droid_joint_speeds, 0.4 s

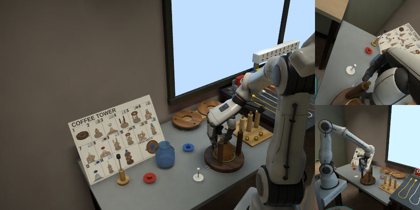R joints 52 0 126 16 82 -144, 373 -190 154, 0 2 -100, 64 77 1, 13, tips 16 41 176, 28 88 178, 10 63 99, -14 59 88, -31 58 79. Torso joints 396. Base. Camera -83 663 935, 59 -62 -52, -75 -66 -7

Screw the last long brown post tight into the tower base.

[0.00, 0.00, 0.00, 0.00, 0.00, 0.00, 1.00, 0.002, 0.038, -0.002, 0.005, -0.037, -0.007, 0.000, 0.000, 0.000, 0.000, 0.000, 0.000, 0.000, 0.000, 0.000, 0.000, 0.000, 0.000, 0.000]
